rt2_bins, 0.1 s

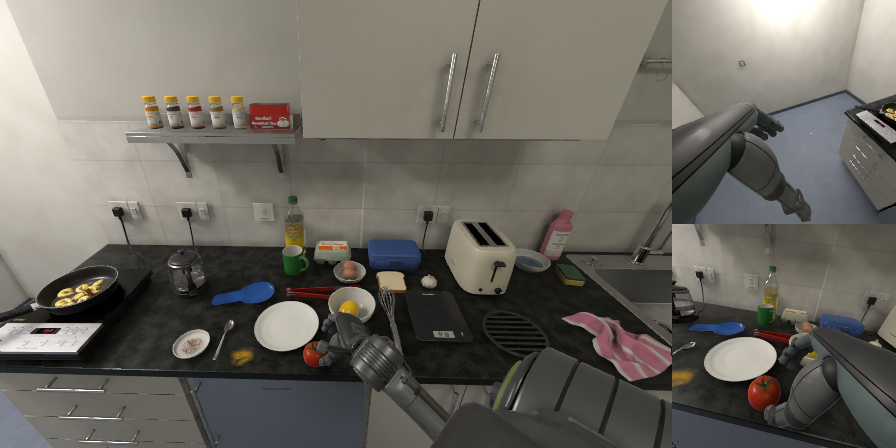R 509 -400 998, 50 16 -85, 61 -76 21, 71, tips 18 11 148, 29 100 149, 8 100 149, -12 48 78, -26 47 70. L 435 415 1478, 29 -25 -92, -68 -73 -1, 114, tips 18 13 147, 25 -124 148, 5 -124 149, -15 -125 145, -33 -123 122. Camera 119 -62 1632, 64 -61 -47, -69 -73 0

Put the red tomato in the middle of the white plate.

0 133 129 120 128 128 128 91 128 128 128 128 128 128 128 128 128 128 128 128 128 128 128 128 128 128 128 128 128 0 128 128 128 128 128 128 128 128 128 128 128 128 128 128 128
